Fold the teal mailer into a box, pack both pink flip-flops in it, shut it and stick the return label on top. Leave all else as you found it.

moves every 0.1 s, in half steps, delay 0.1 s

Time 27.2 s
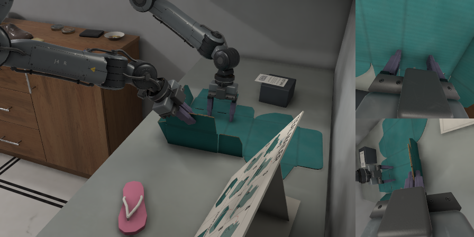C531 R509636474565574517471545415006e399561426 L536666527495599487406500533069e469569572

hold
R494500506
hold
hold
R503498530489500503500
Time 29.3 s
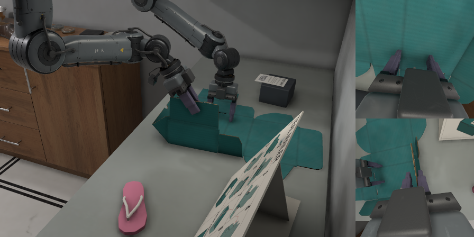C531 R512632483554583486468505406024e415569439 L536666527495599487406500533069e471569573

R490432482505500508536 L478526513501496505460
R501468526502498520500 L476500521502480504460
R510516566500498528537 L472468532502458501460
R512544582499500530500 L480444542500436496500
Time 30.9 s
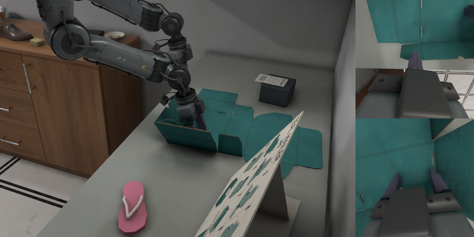C531 R516665496533594489468500405075e428571469 L501644559523597492453503412000e403559583

R481530496 L420496541492472498500
R481532496 L450500526497482498500
L481502512
L496500502
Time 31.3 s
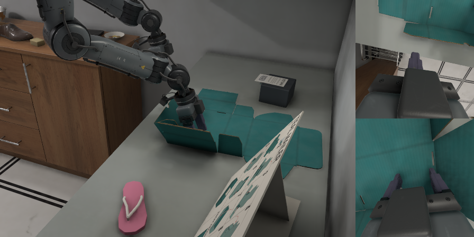C531 R516666496534593489468500405075e428571468 L488643565526596491468500405000e392551580

hold
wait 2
L495500501
L492500502
hold
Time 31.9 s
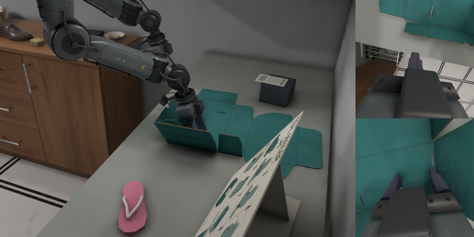C531 R516666496534593489468500405075e428571468 L488643565526596491468500405000e392551580

hold
hold
L496546507501500503500
L501586510502500508500
L531576507
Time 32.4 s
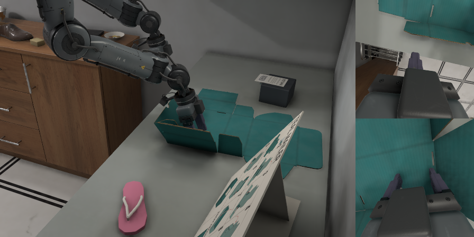C531 R516666496534593489468500405075e428571468 L488650566524597492468500405000e397555580

L560544505502500504500
L575524511
L577514515501500503500
L575506507
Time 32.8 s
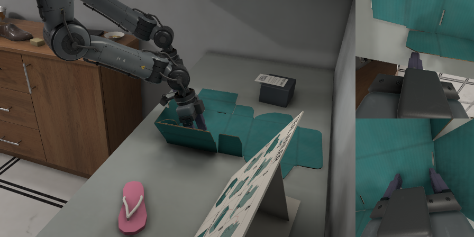C531 R516666496534593489468500405075e428571468 L502659567522597493468500405000e412564580

L580506494
L585514474
R482532494 L570524460
L548522438504498505500
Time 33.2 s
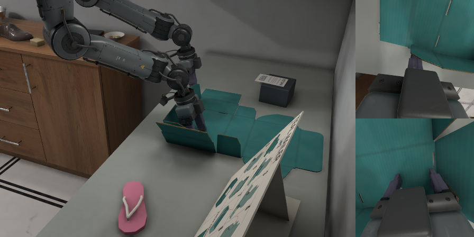C531 R516666497533594488466500406075e428571468 L518659563521597492467499405000e426569578

L525500422503498506500
L499500418503498506500
L483500418503500506500
L458500426504500509500
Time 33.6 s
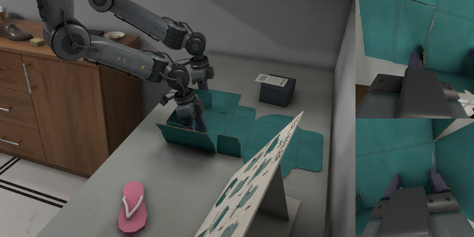C531 R516666497533594488466500406075e428571468 L523660546518598494469500405000e435571575

L439500438504500509500
L420502462502500508500
L425500481502500508500
L489494491
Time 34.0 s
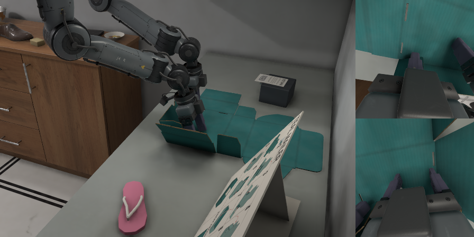C531 R516666497533594488466500406075e428571468 L510660535512599496468500405000e430570576

L564486494500500504540
L602486504498502503540
L599492517499504506540
L593500531499506509540
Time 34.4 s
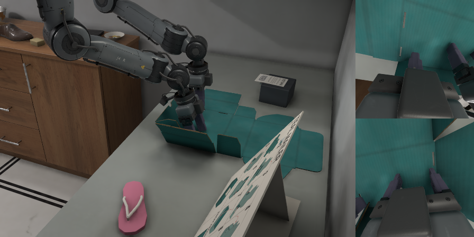C531 R516666497533594488466500406075e428571468 L524657535509600496467499405000e445571571

L593502539498506511540
L593506543497506512540
L592508540496506511540
L585518517498504508540
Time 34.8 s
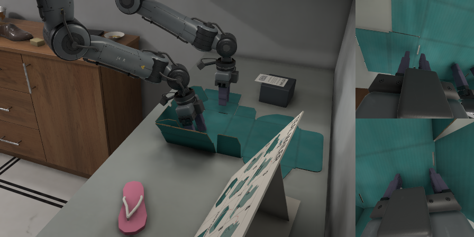C531 R516666497533594488466500406075e428571468 L543658542501600495464496407035e461570567

L575530495500502504540
L547534491500502500526
L514532499
L492524502
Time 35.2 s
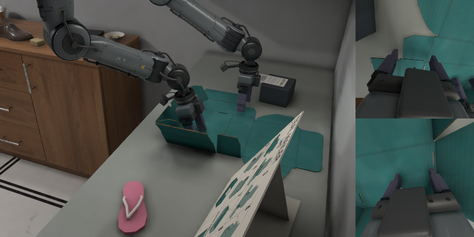C531 R516666497533594488466500406075e428571468 L561664542498600493462493408089e488560564

hold
hold
hold
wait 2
L495504501
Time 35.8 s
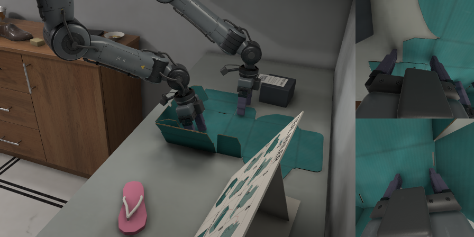C531 R516666497533594488466500406075e428571468 L560665542498600494462493408089e488560564

hold
hold
L502496497499504502500
L508494491499508502500
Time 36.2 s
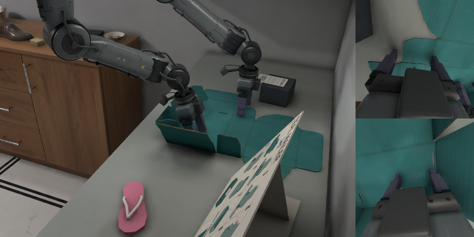C531 R516666497533594488466500406075e428571468 L560666542498600493461493408089e489559564

L506500494502506501500
L497508498
L490512494
L489512487
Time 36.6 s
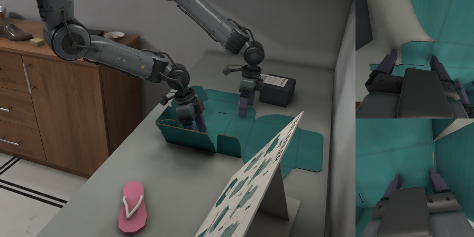C531 R516666497533594488466500406075e428571468 L562666541497600494458493409089e493557563

L490506482
L490504482498502496500
L491502488492502486500
L491496488486500476500
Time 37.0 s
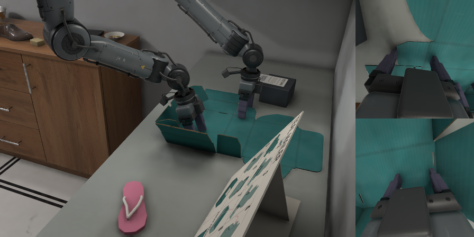C531 R516666497533594488466500406075e428571468 L561667539500600494458494409091e488560563

L491490488482490483500
L495486485478480494500
L495478485480482502500
L493468484486492504500
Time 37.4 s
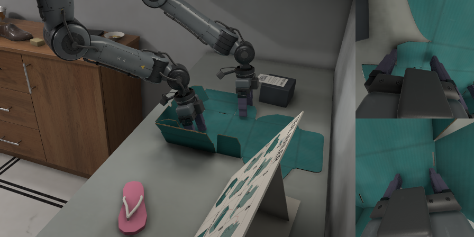C531 R516666497533594488466500406075e428571468 L562663538512598483467488407091e477565563

L486460476496498500500
L482454464504502493489e453512482
L477458449507504488500
L474466438507504483467
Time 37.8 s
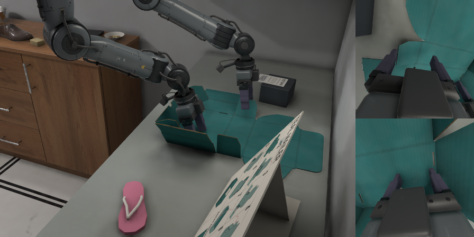C531 R516666497533594488466500406075e428571468 L561655535514597483468488406090e471566561

L468486440509504484500
L465506445508504486460
L471520455503502490460
L477534461500502496472e503500499
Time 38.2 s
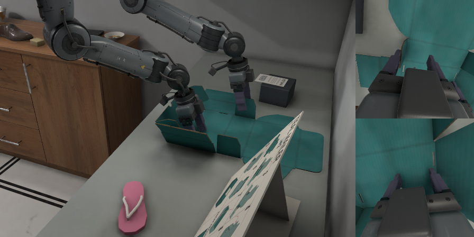C531 R516666496533594488466500406075e428571468 L555651521526596490464500407057e462568560

L481558461499500497500e523496500
L481572466499500497500e539490497
L485522486498500499500e513500517
L492454514498500499540e475514539
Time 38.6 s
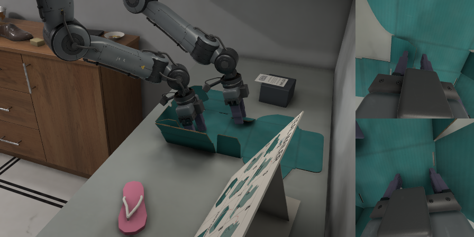C531 R516666496533594488466500406075e428571468 L552663513529595490464501407036e467567561

L493430543499500502540
L492438560499500502540
L492448577500500500540
L490456584501500503540
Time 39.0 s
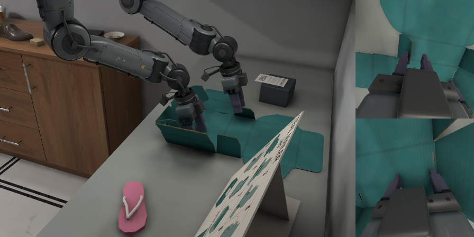C531 R516666496533594488466500406075e428571468 L551649522529595489464500407044e458571571

L483474592502504513538
L476496595504506521500
L472508595505506526500
L472508595506506529500
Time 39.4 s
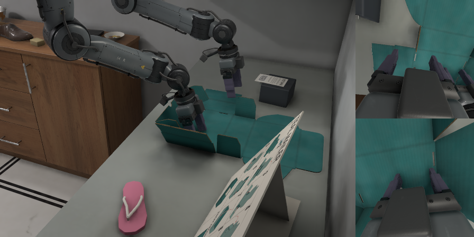C531 R516666496533594488466500406075e428571468 L548645542518598490462498408089e453571575

L474506596506508529500
L474506591505508526500
L481504561503504518500
hold
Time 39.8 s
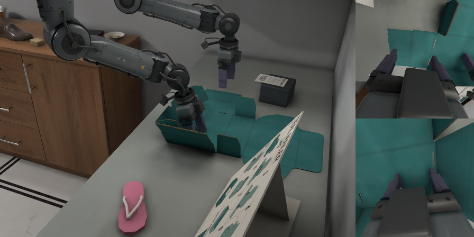C531 R516666496533594488466500406075e428571468 L543646562498600493458493410089e456571575

L495502501
hold
hold
L498504503501500498500
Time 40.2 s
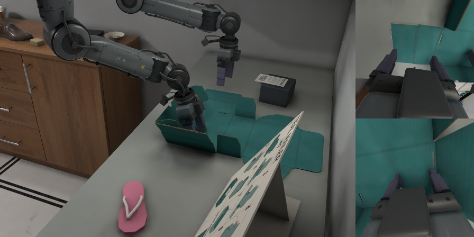C531 R516666496533594488466500406075e428571468 L543646562497600494458493410089e456571575

L505510508502500497500
L513520513505502496500e518500529
L518530517506504494500e529498545
L511536525503502495500e533494554
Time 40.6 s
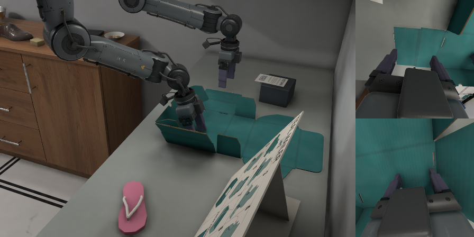C531 R516666496533594488466500406075e428571468 L546650565500600497456497410089e460571581

L500540528e534490557
L489538531496500502500e533488554
L479532532494498506500e529488549
L476524530494496506500e523488539
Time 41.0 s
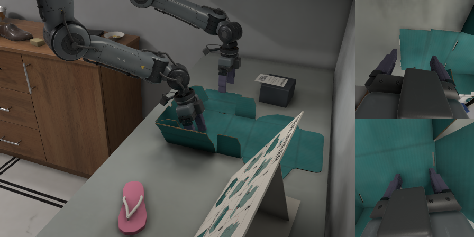C531 R516666496533594488466500406075e428571468 L545657571500600495457496410089e467569593

L480514523497498505500e514492524
L487506511498498503500e508496510
hold
hold
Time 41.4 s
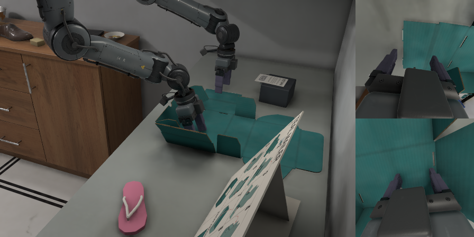C531 R516666496533594488466500406075e428571468 L543659574497600494458493409089e469567596

L497528498
L497550494500502500500
L493540489
L490518485
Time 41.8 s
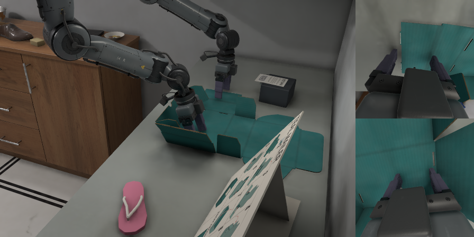C531 R516666496533594488466500406075e428571468 L543666572497600494458493410089e472567596

L489506487
L489504491498500499500
L491500495494500487500
L491496495489498475500
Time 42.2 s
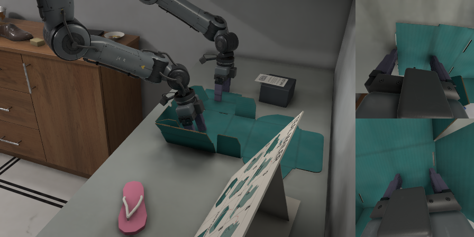C531 R516666496533594488466500406075e428571468 L543666571502600493458494410090e469567597

L493490491482488483500
L497484489478480494500
L499468490476486497500
L496452491475498495500
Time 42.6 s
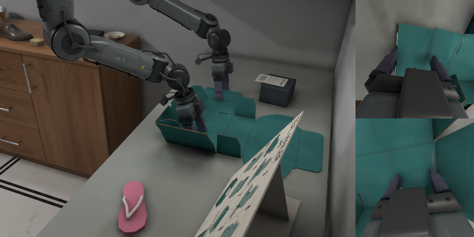C531 R516666497533594488467500406074e428571468 L543662570512597480466485407090e461569599

L493450489475502492500
L493456489475498492500
L493460489476496493500
L494460487476496493500
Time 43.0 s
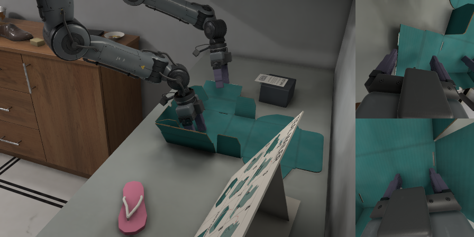C531 R516666497533594488467500406074e428571468 L543652568518591464466471410090e455569599

L493458484477496491500
L491458481479496492500
L491458481479494492500
L490458478480494491500
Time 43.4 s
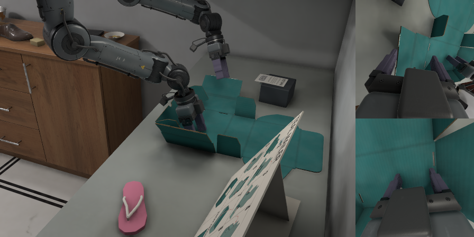C531 R516666497533594488467500406074e428571468 L542642565525584451467460414090e450570598

L487450467479492488500
L482444455479492488500
L482450448486492489500
L483466446493494491460
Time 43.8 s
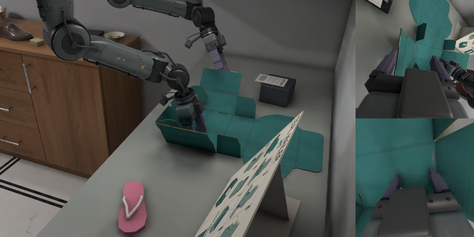C531 R516666497533594488467500406074e428571468 L540632557534575443468452418090e443570595

L482494459500498496460
L483520478504500498460e481500477
L484534488
L483534490503500499460
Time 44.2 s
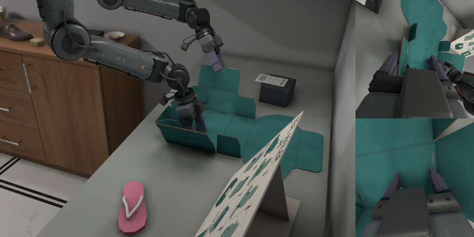C531 R516666497533594488467500406074e428571468 L537633549538573444468454417066e435570588

L487522495503500499460
L492508498502500501460
L496502502500500500460
L496500502500500500460
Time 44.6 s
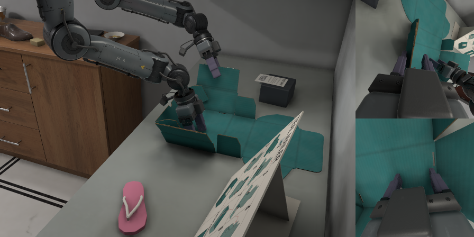C531 R516666497533594488467500406074e428571468 L536636549539574445468455417027e434570587

L496502502500500500473
hold
hold
L486496476512500495500
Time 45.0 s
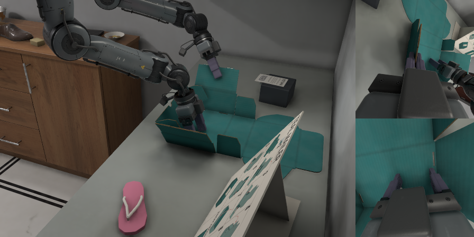C531 R516666497533594488467500406074e428571468 L536636549539574445468455416006e434570587

L479496453524500491500
L474500438528500488500
L476506442529500489500
L476514442529500489500
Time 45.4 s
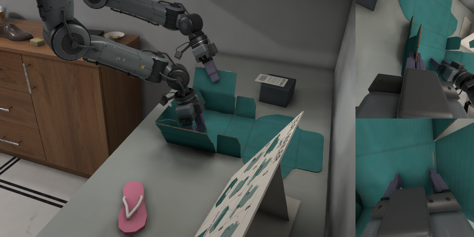C531 R516666497533594488467500406074e428571468 L532636538545581463465477409006e423568582

L476522442528500488500
L478528447529500489500
L478534450527502490500
L481534461517502494500
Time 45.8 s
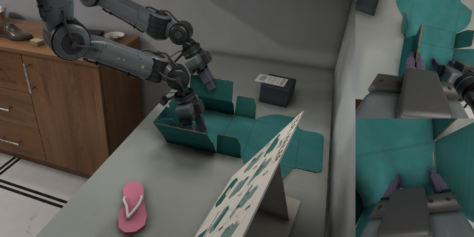C531 R516666497533594488467500406074e428571468 L528638529554583483465504406008e424568581

L486530476505502499500
L498510503494504503500
L509490528487504506516
L515482549482502508500
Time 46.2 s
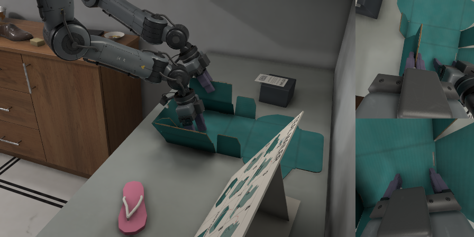C531 R516666497533594488467500406074e428571468 L529638530554583485464506407007e424568583

L520478556480500507500
L519474555484500507500
L513468552490500506500
L509446540496500507500
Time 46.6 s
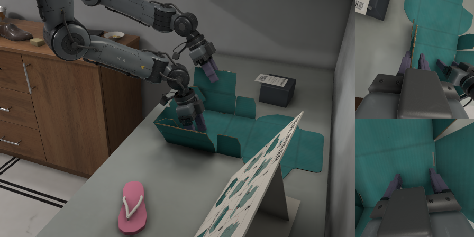C531 R516666497533594488467500406074e428571468 L533631542550583476464494407024e422568586

L507432523501500510512
L520464493510502518500
L534508469517502526500
L543526458519500530500
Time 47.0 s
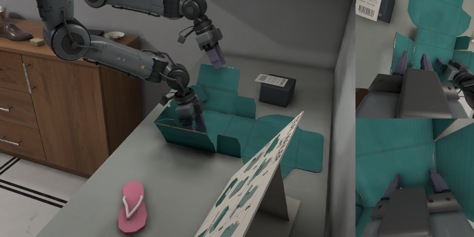C531 R516666497533594488467500406074e428571468 L538624541539590481464496407036e432570584

L539530461520500533500
L543540470519502534500
L549550476516502535500
L552556479515500534500
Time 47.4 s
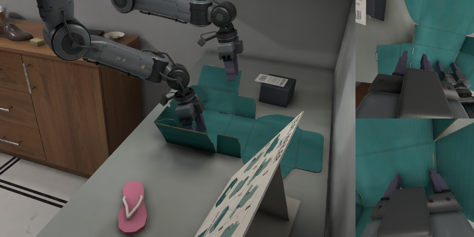C531 R516666497533594488467500406074e428571468 L549633534515599494464500407036e459571576

L551558481513500533500
L550562486509500524500
L549564485505500512500
L531566490
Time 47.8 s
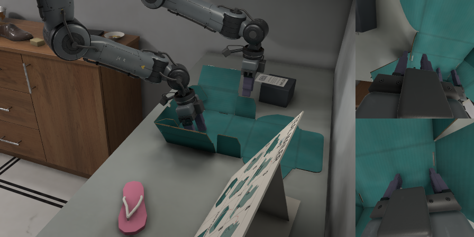C531 R516666497533594488467500406074e428571468 L562646529497600501464500407036e485562564

L511562497
L494546503
L492522505
hold
